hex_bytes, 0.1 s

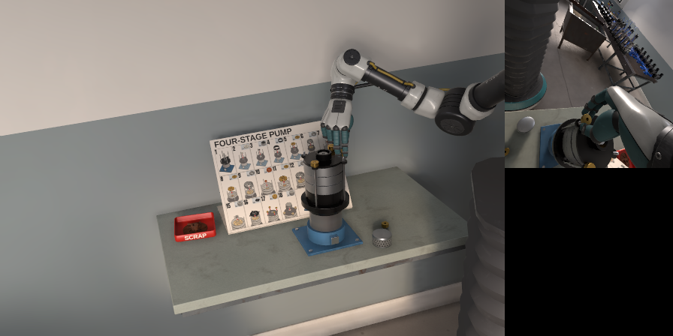R 195 584 1306, 0 100 0, -36 0 -93, 14, tips 15 31 124, 24 59 126, 7 60 125, -10 43 56, -22 42 51. Base. Camera 880, -4 43 90, 100 9 0

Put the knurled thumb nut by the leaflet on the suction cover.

8037F9823800800800FFF800800800800800800800800800800800800800800800800800800
